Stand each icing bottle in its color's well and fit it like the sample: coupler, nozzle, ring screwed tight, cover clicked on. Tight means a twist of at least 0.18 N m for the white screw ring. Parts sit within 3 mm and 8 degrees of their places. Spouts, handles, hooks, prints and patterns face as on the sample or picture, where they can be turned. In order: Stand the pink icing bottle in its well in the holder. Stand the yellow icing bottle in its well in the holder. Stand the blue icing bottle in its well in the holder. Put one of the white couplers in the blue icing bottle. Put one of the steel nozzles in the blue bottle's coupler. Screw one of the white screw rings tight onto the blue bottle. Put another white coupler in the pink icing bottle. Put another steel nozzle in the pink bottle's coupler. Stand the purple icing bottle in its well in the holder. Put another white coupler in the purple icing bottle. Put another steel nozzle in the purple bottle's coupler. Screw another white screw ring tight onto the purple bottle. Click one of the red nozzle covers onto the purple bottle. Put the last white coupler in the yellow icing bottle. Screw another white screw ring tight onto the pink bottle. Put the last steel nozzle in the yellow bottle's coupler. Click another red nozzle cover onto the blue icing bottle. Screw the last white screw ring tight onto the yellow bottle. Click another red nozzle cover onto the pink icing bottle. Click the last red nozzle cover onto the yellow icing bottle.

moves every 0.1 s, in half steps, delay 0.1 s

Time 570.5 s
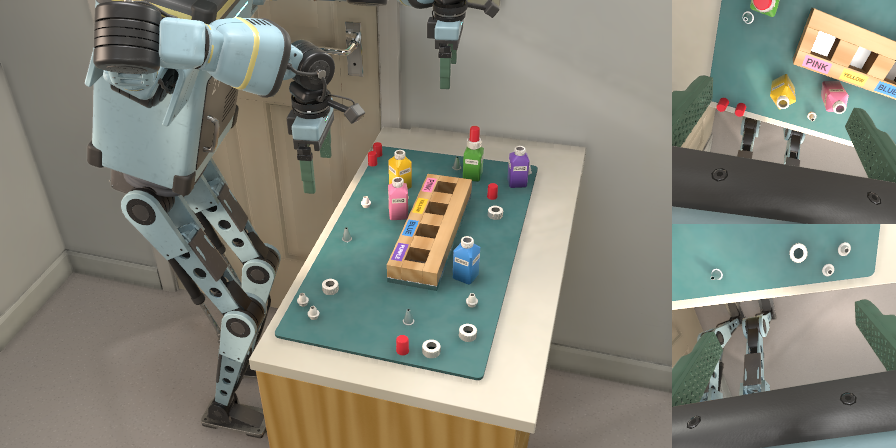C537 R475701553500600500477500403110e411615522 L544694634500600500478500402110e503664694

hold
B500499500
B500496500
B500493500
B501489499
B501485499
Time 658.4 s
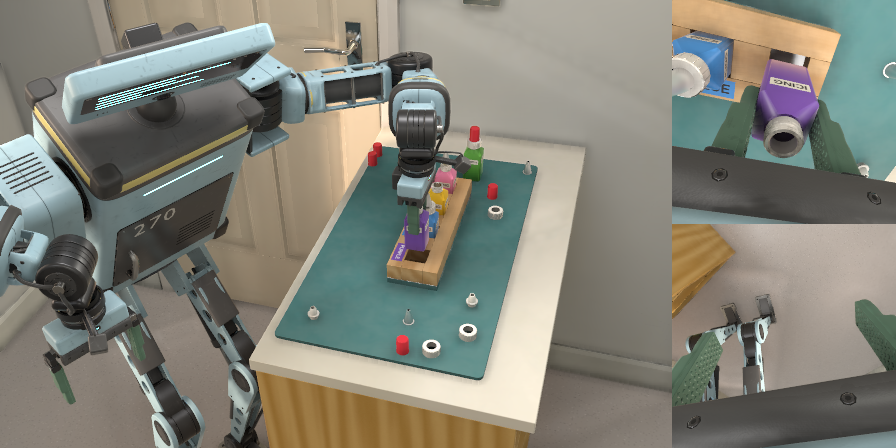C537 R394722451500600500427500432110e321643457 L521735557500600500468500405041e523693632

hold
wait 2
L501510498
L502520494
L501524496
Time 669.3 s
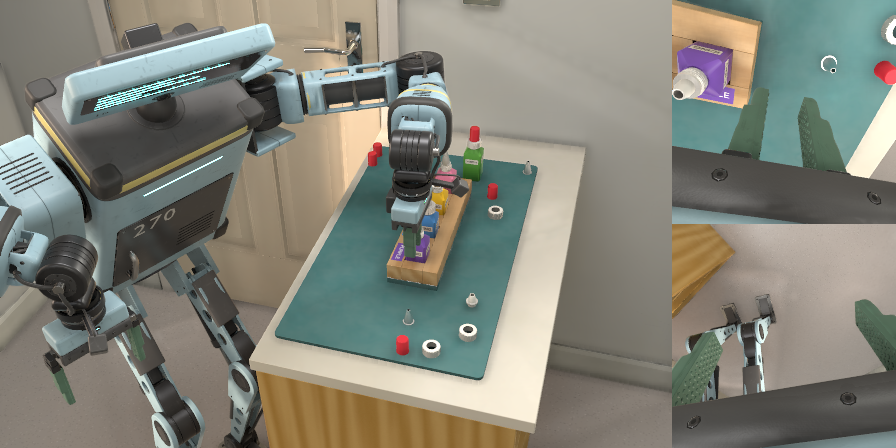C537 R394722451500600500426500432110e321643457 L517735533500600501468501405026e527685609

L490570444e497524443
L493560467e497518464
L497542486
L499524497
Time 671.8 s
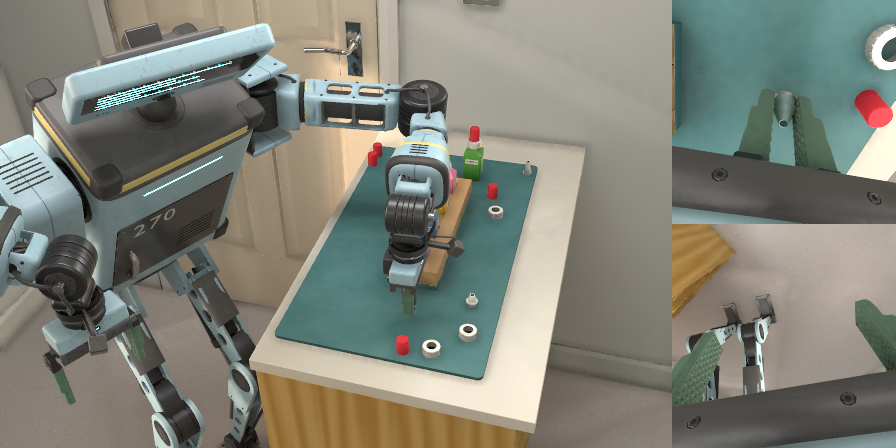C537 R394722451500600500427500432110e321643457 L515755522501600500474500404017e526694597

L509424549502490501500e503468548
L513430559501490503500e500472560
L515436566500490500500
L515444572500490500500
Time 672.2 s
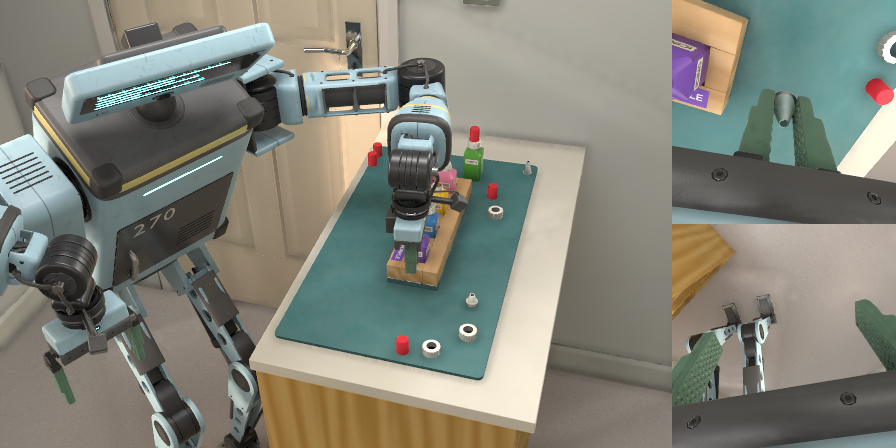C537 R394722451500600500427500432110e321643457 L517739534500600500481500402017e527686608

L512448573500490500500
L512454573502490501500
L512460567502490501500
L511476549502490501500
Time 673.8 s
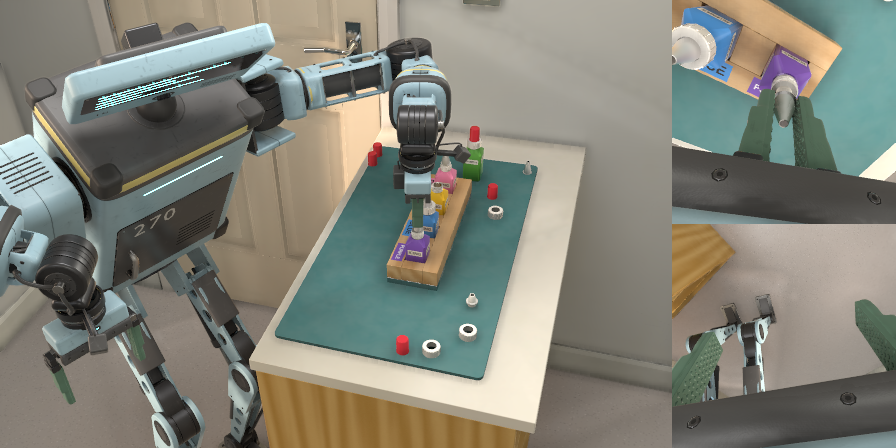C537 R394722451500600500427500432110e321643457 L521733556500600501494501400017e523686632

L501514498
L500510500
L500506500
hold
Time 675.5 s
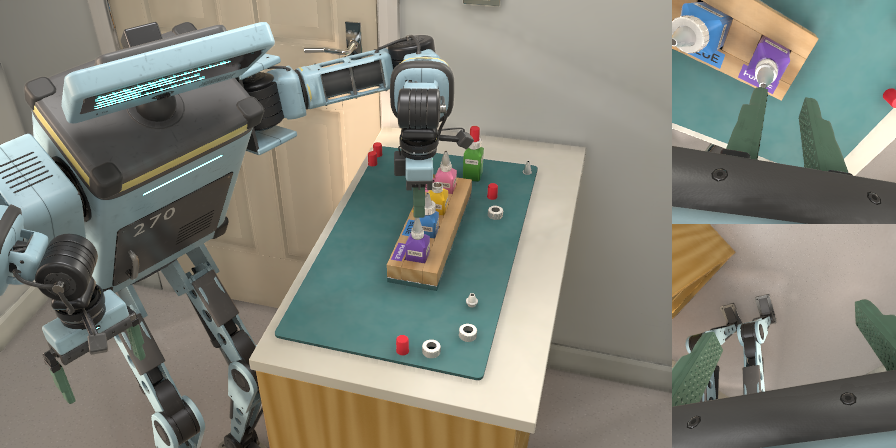C537 R394722451500600500426500432110e321643457 L521721549500600500494500400028e524681626

L503536409e510498414
L504550413
L503552415498500499517
L503556415
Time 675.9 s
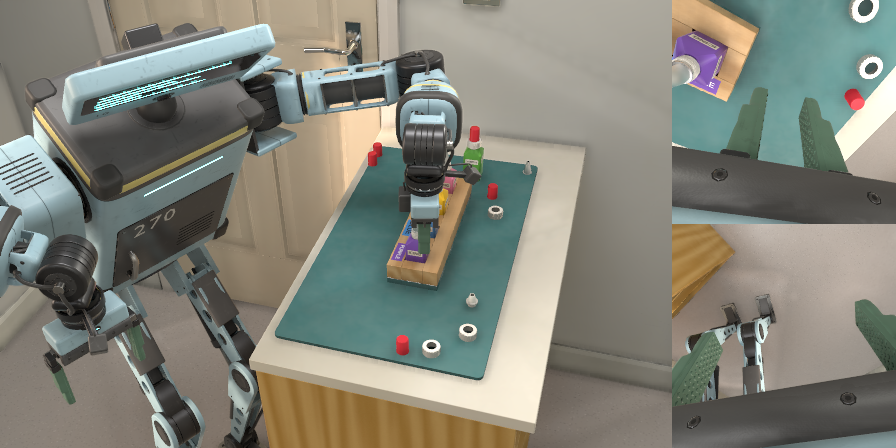C537 R394722451500600500427500432110e321643457 L522729529499600501494501400028e527681607

L505558416
L504560418
L503562422
L504564431
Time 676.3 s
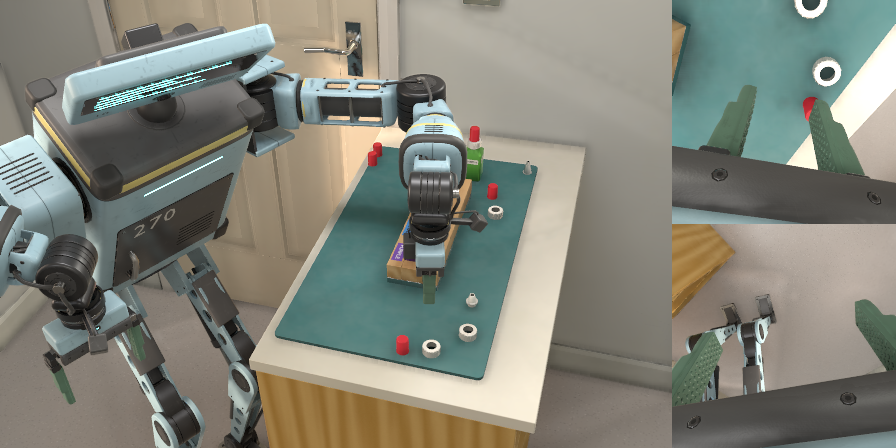C537 R394722451500600500426500432110e321643457 L523742511499600501494501400045e525686589

L503564443
L502554462e487520463
L503540482
L502520494
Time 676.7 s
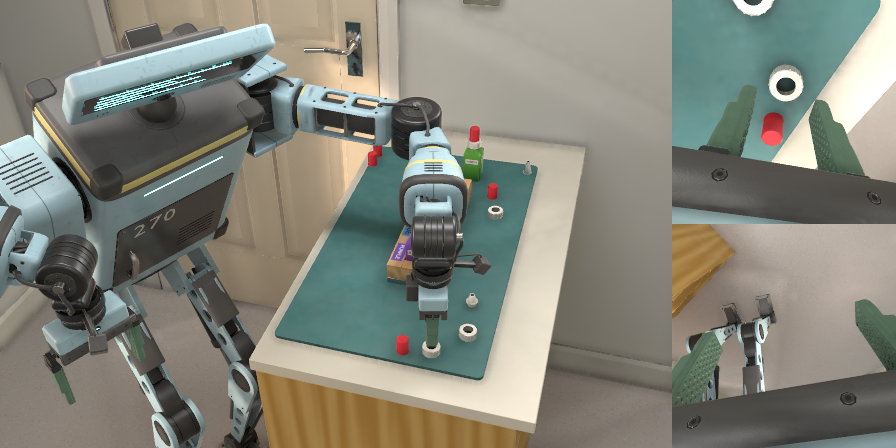C537 R394722451500600500427500432110e321643457 L523754500499600501494501400045e522692577

hold
hold
L499516502
L501532503
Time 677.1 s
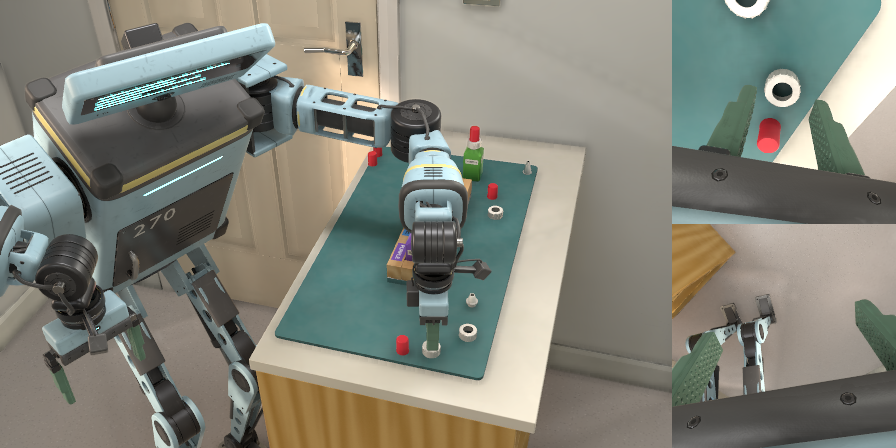C537 R394722451500600500427500432110e321643457 L524756500500600500494500400045e521693576

L501538503
L500532500
L500524500
L500514500
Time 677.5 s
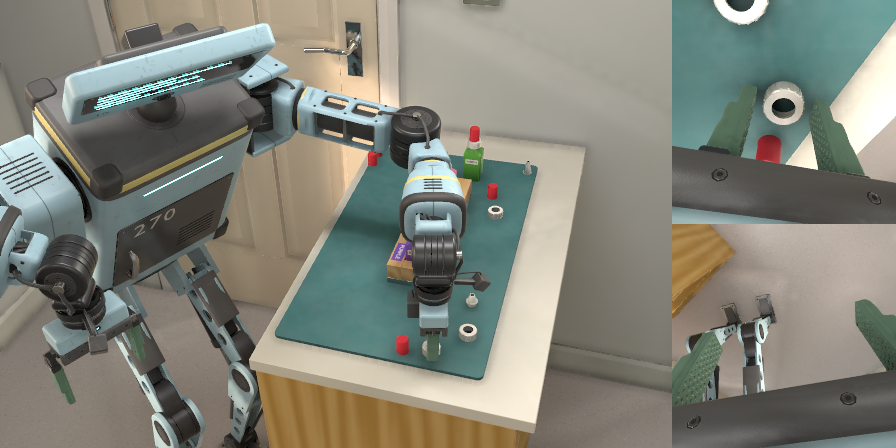C537 R394722451500600500426500432110e321643457 L524763500500600500494500400045e521697576

L500506500
hold
hold
L500500500501500498483
hold
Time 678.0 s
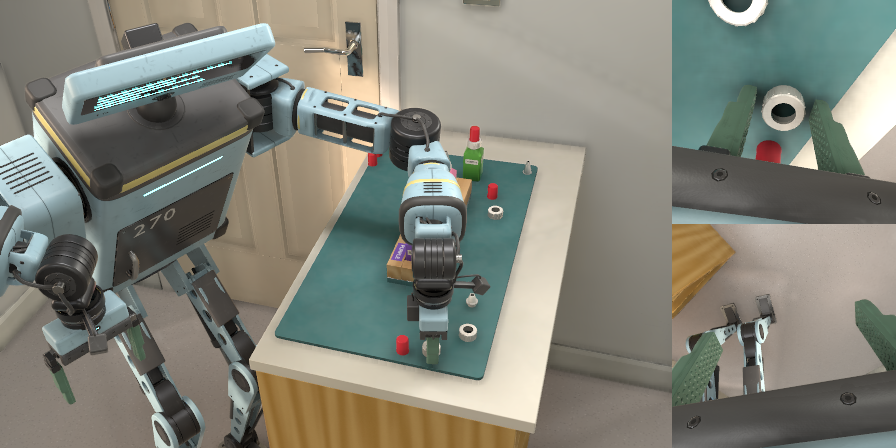C537 R394722451500600500426500432110e321643457 L524765500500600500494500400045e521698576

hold
hold
L500490500498492499500
L499474502498480499495
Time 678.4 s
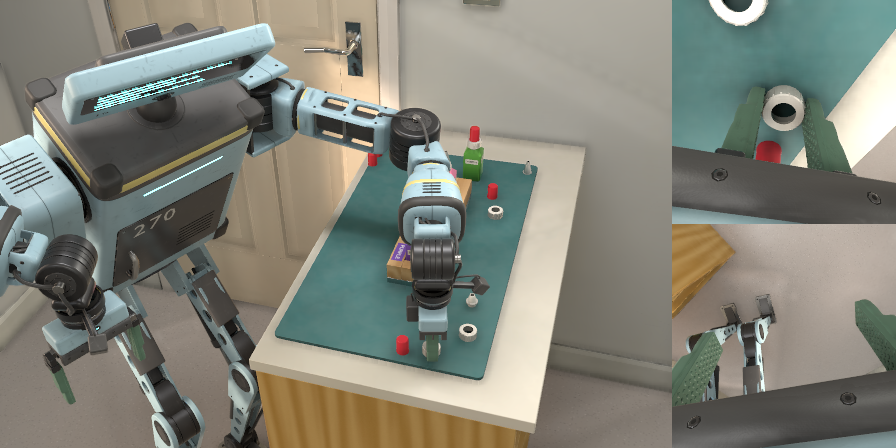C537 R394722451500600500426500432110e321643457 L524765500500600501494501400032e521698576

L499452513500470500500
L498430527499466502500e513462527
L498420544499466502500e518456548
L497424561500468500500e518462559
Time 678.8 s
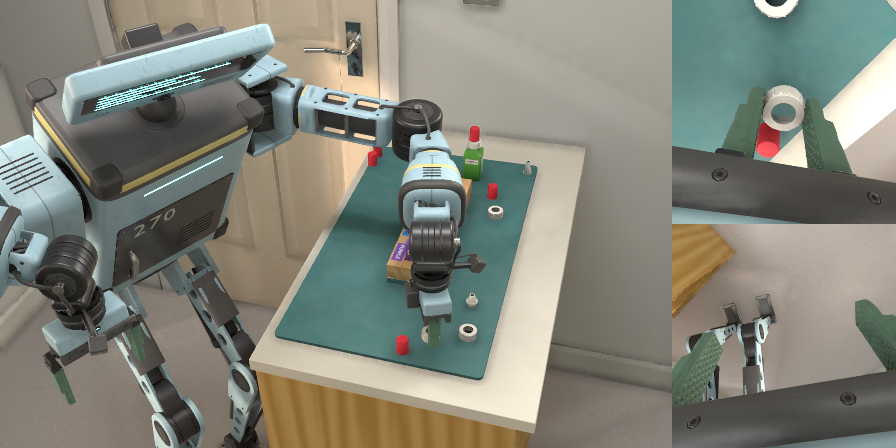C537 R394722451500600500427500432110e321643457 L523755503500600500514500401032e523693580

L499432575502468501500e517470573
L498438583502466501500e513472582
L495448588502466501500
L497450591500468500500
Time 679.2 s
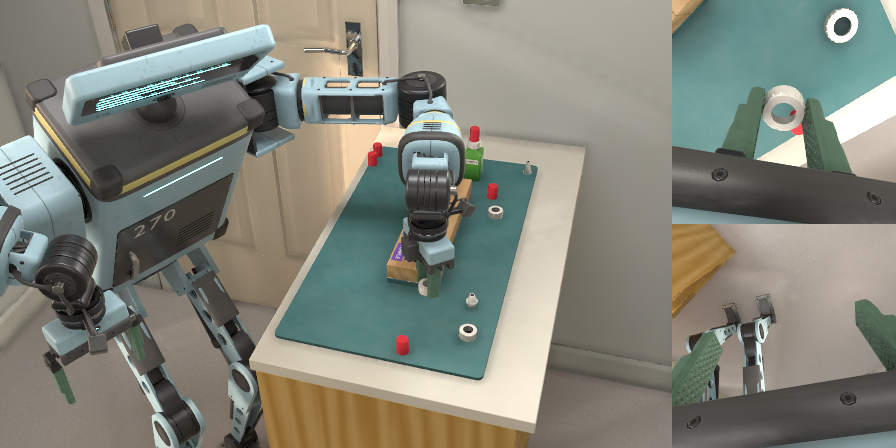C537 R394722451500600500426500432110e321643457 L523739519501600500538500408032e526686595

L495456595502468501500
L496456593502466501500
L497458591500466500500
L496462587499468502500
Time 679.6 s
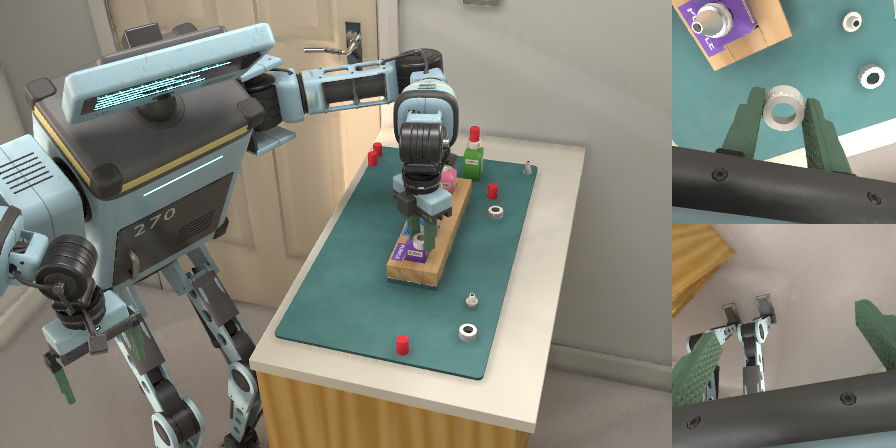C537 R394722451500600500427500432110e321643457 L522729539501600500560499420032e526683615

L497474574501468503500
L499488553502466501500
L499498530502474501500
L500500511500488500500
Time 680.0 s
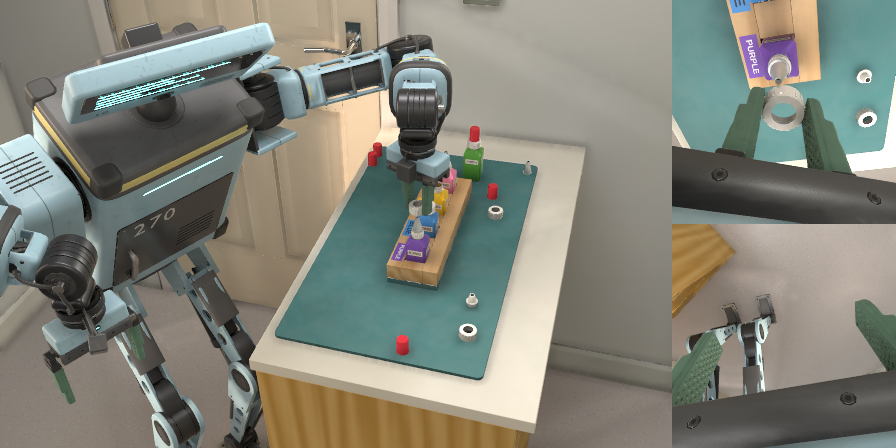C537 R394722451500600500426500432110e321643457 L521723555500600500578500438032e523682630

hold
hold
L502512501
L504526501
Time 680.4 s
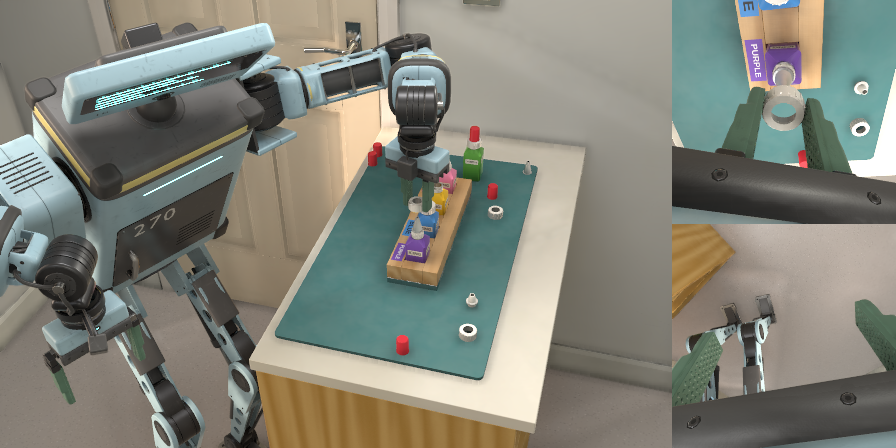C537 R394722451500600500426500432110e321643457 L521723556500600500582500442032e523683631

L502540501e500506506
L500548500500500500500
L500544500
L500536500
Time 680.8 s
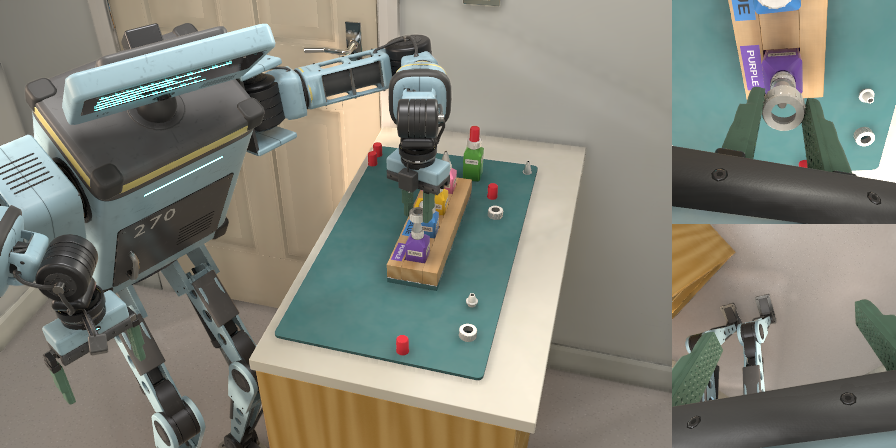C537 R394722451500600500427500432110e321643457 L521731556500600500581500442032e523684632

L500526500
L500518500
L500512500
L500512500
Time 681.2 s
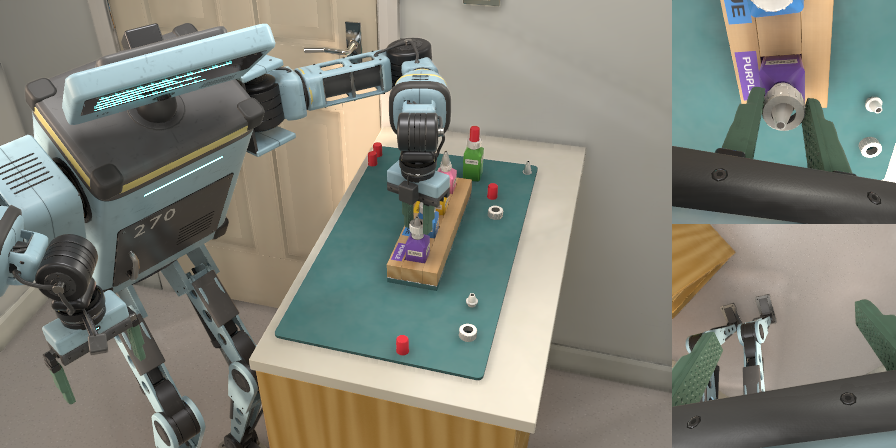C537 R394722451500600500427500432110e321643457 L521737556500600500581500442032e523686633

hold
hold
L500506500
L500500500
hold
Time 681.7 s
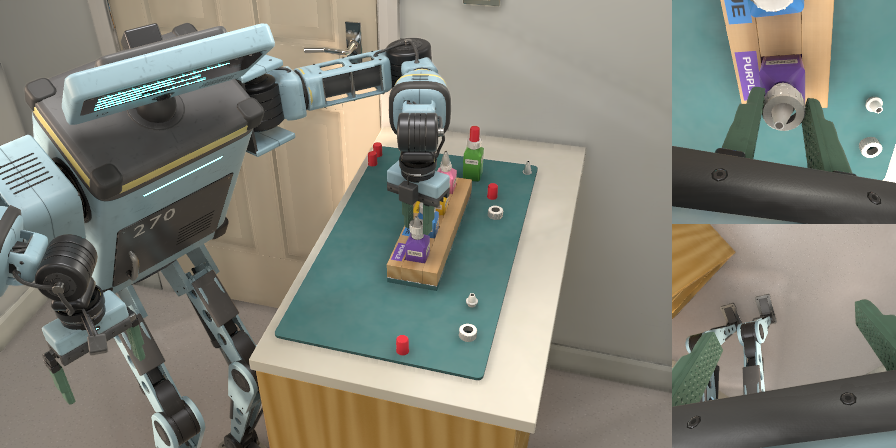C537 R394722451500600500426500432110e321643457 L521737556500600500581500442032e523686633

L497500501
L497502501
L500506500
L500506500
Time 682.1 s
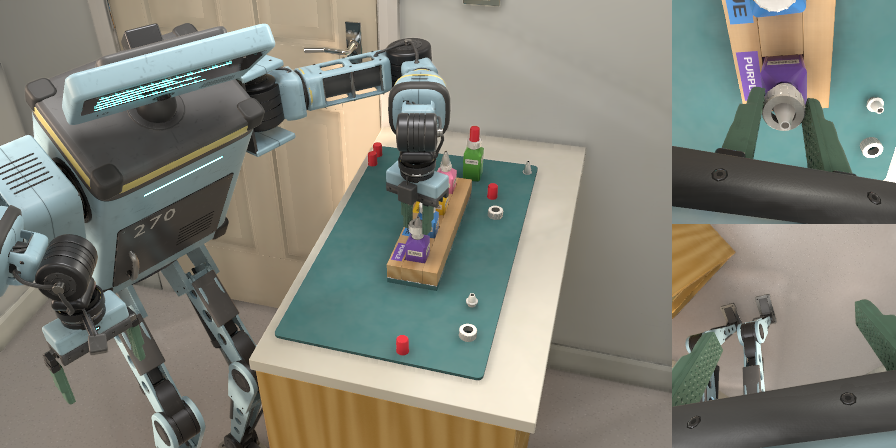C537 R394722451500600500426500432110e321643457 L521737556500600500581500442032e523686633

L500506500
L500504500
hold
hold
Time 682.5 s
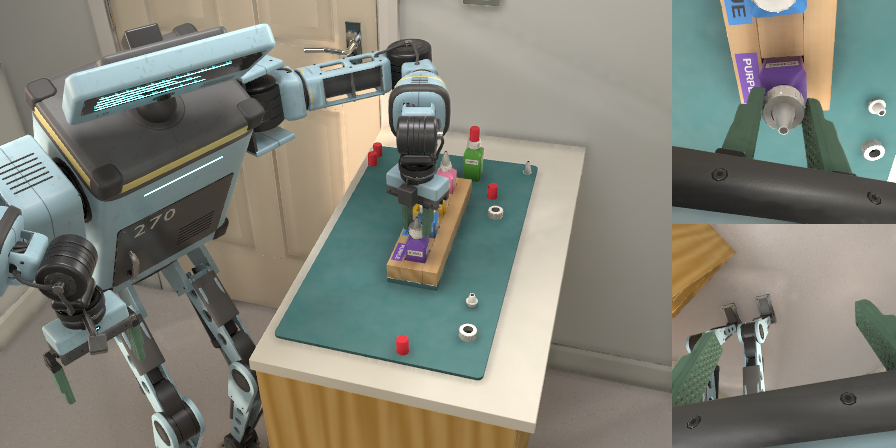C537 R394722451500600500427500432110e321643457 L521738556500600500581500442032e523687633

hold
L500502500
L500506500
L500500500
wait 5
L500502500500544500500
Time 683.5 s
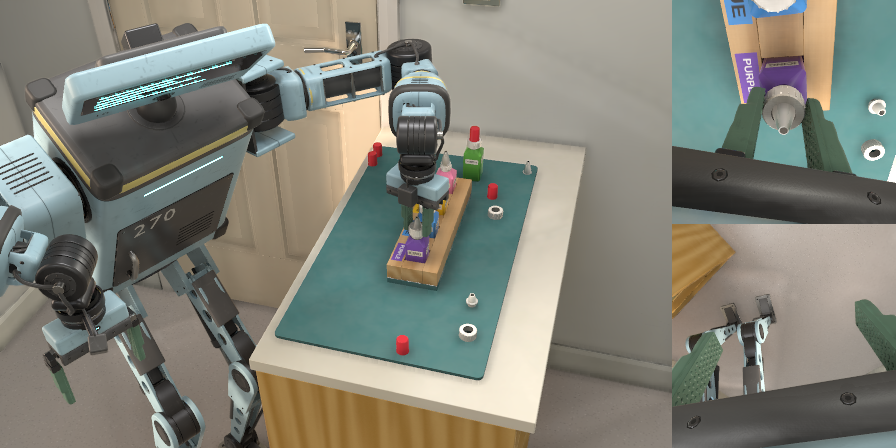C537 R394722451500600500426500432110e321643457 L521738556500600500581500442032e523687633

L500502500500588500500
L500504500500604500500
L500504500502606501500
L500504500502608501500e501496498
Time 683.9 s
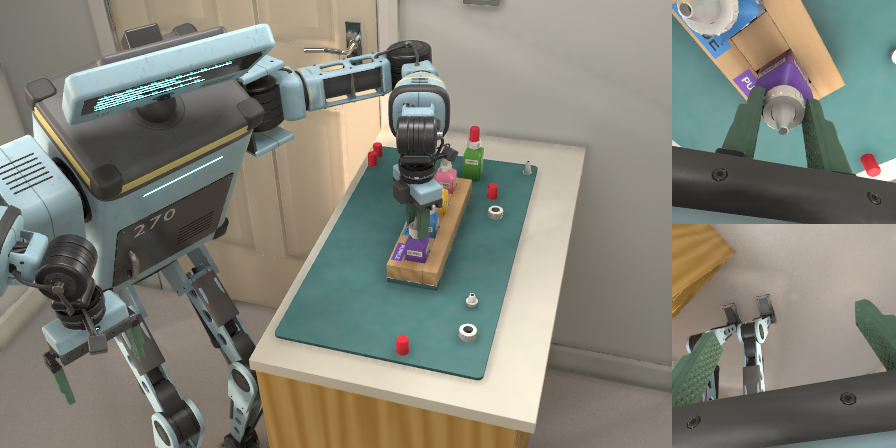C537 R394722451500600500426500432110e321643457 L521738556500600500532500405032e523688633

L499504502502606501500
L499504502500606500500
L499504502502606501500
L499504502502606501500
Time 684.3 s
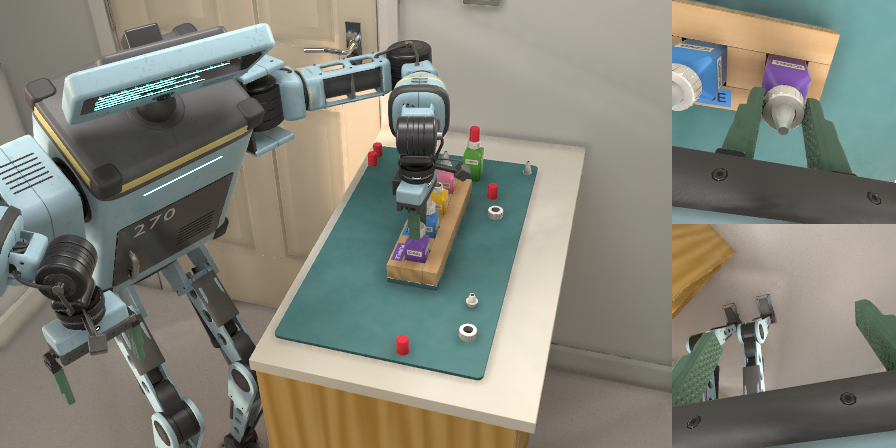C537 R394722451500600500426500432110e321643457 L521738556501600500455500411032e523688633

L499504502501606503500e500496500
L499504502502606501500
L499504502502606501500
L501504503502606501500
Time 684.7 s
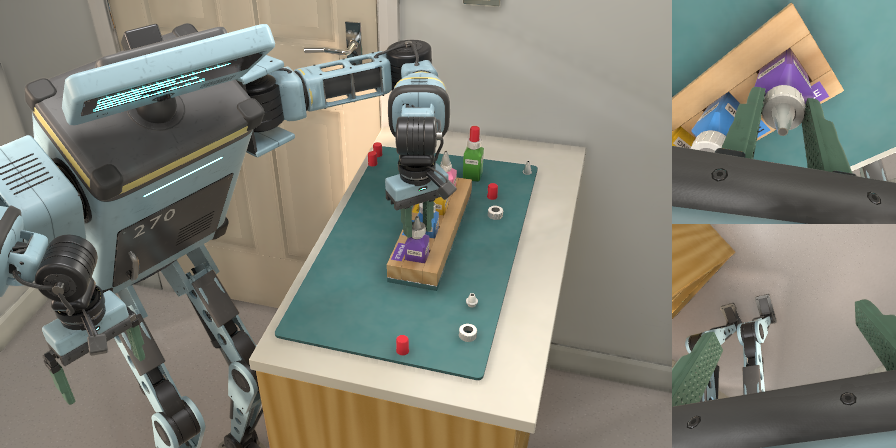C537 R394722451500600500426500432110e321643457 L521739556501600500404501470032e523687633

L501504503502606501500
L501504503502606501500e500494500
L501504503502606501500
L501506503503606499500
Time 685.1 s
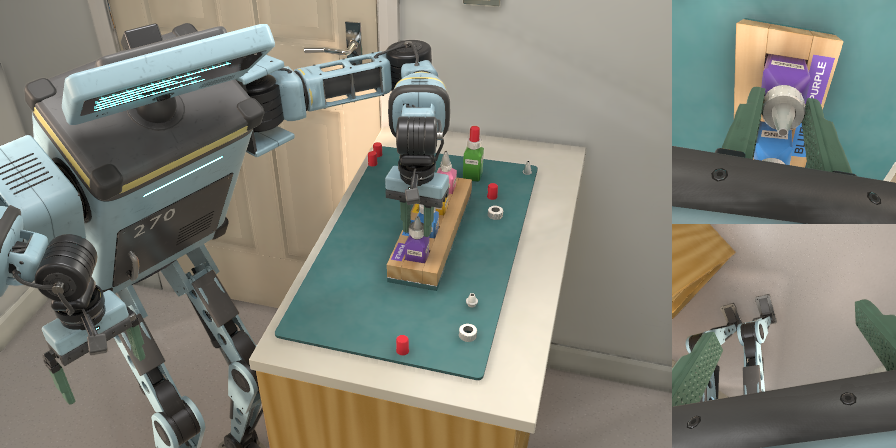C537 R394722451500600500426500432110e321643457 L521739556500600499412500547032e523688633

L501506503503606499500
L502506501503606499500
L504506501502606501500
L504506501502606501500e501496498
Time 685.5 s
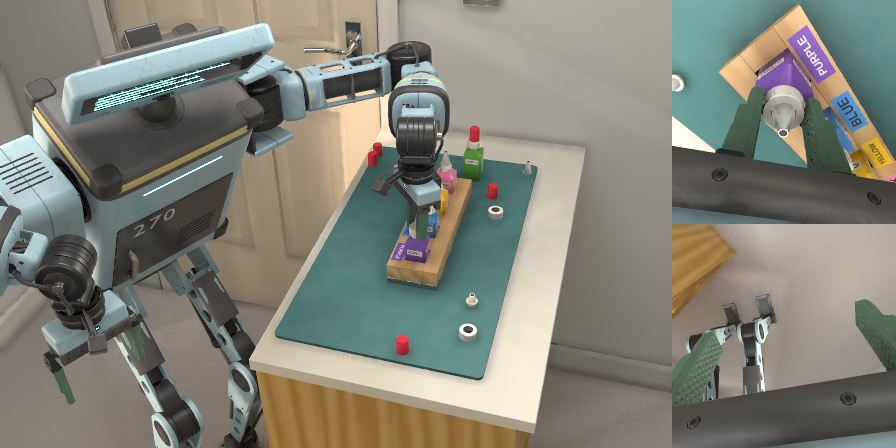C537 R394722451500600500427500432110e321643457 L521739556500600500473500596032e523688633

L502506501501606498500
L502506501501606498500
L502506501503606499500
L502506501502606501500
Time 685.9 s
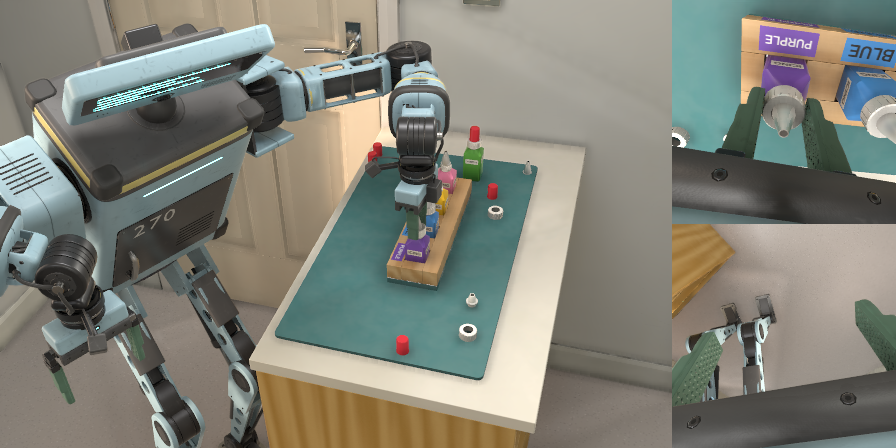C537 R394722451500600500427500432110e321643457 L521739556500600500550500587032e523688633

L502506501500606500500e499500502
L502506501500606500500
L502506501501598498500
L502504501501562498500
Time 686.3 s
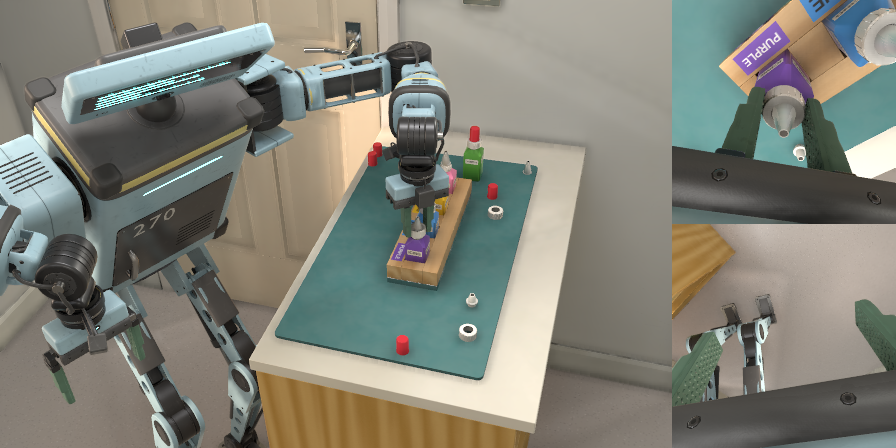C537 R394722451500600500427500432110e321643457 L521739556500600500597500525032e523688633

hold
hold
hold
L500504500503454499510e501494496
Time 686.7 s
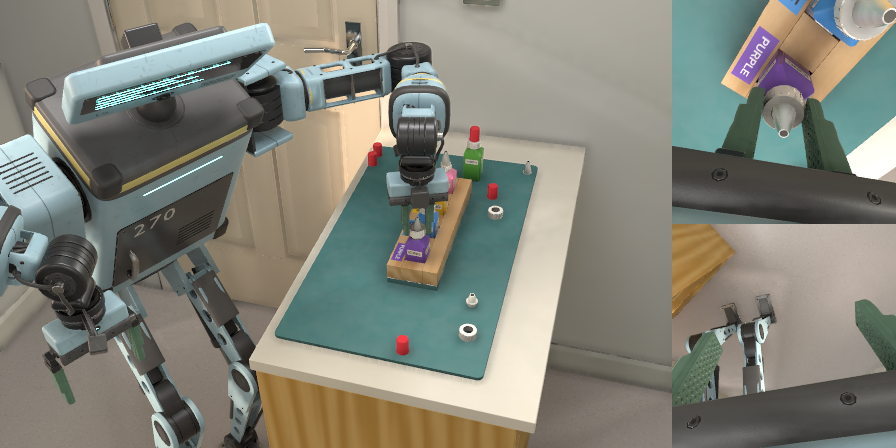C537 R394722451500600500427500432110e321643457 L521739556500600500600500507032e523689633

L500502500501408498500
L501498498501390498500
L500498500500388500500
L500498500498388499500e499496502
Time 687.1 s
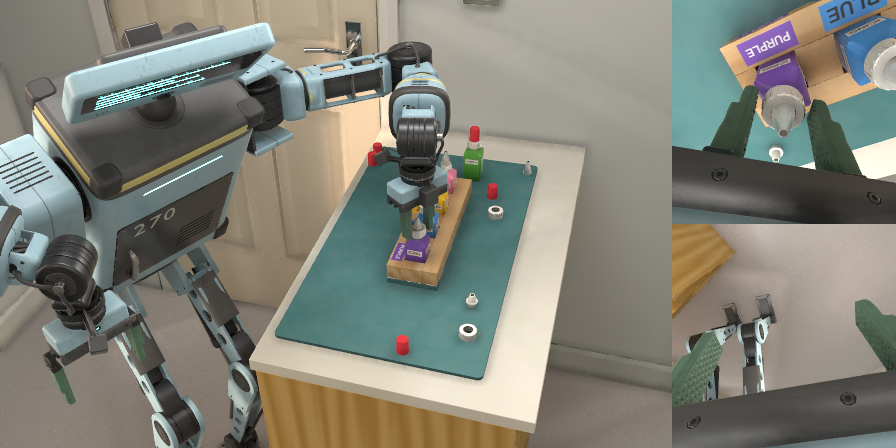C537 R394722451500600500426500432110e321643457 L521739556500600500575500566042e523688633

L500500500498390499500
L500500500500390500500
L500500500500390500500
L500500500500390500500e501496498
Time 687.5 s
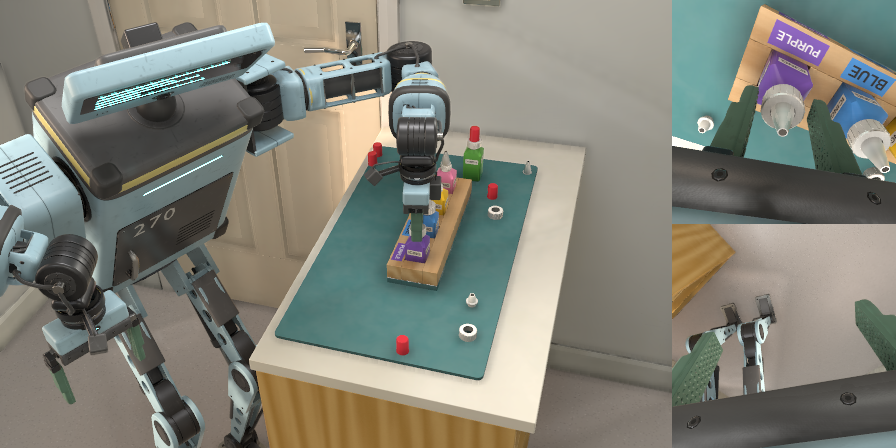C537 R394722451500600500427500432110e321643457 L521739556500600500501500600042e523688633

L500500500500390500500
L500498500500390500500
L500498500500390500500
L502502501500390500500e499496502
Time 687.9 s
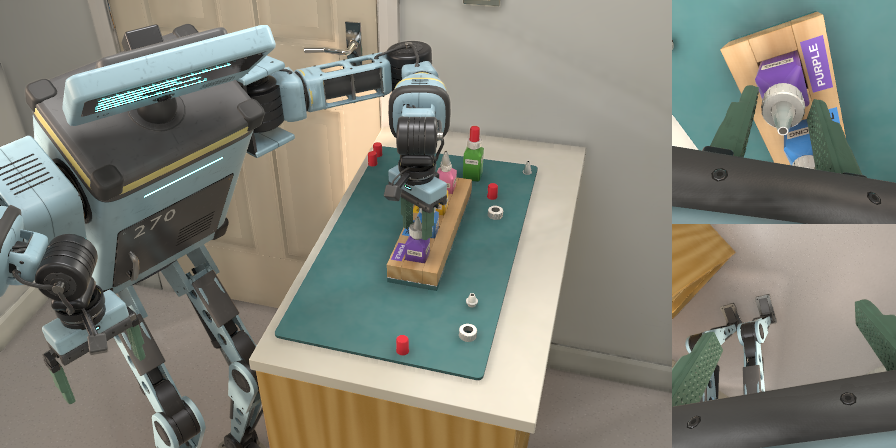C537 R394722451500600500426500432110e321644457 L521739556500600500427500569042e523688633

L500502500500390500500
L500500500500392500500
L500502500500390500500
L500500500501388498500e501496498
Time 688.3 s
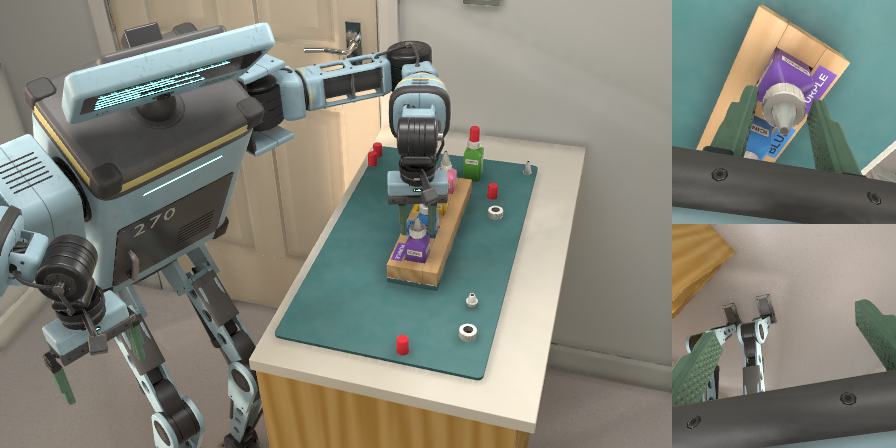C537 R394722451500600500427500432110e321643457 L521739556500600500400500493042e523688633

L500500500500390500500
L500498500500390500500
L500500500500390500500
L500500500498390499500e499496502
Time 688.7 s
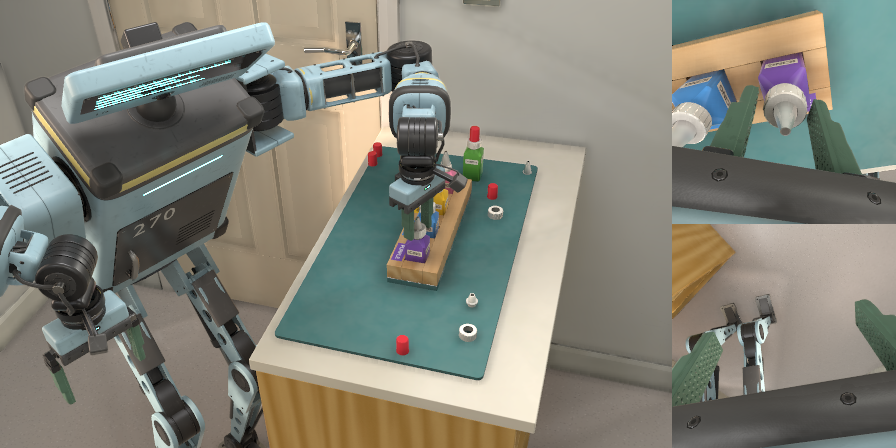C537 R394722451500600500427500432110e321643457 L521739556500600501438500422042e523688633

L500500500498390499500
L500500500500390500500
L500500500500388500500
L500500500500390500500e500494500
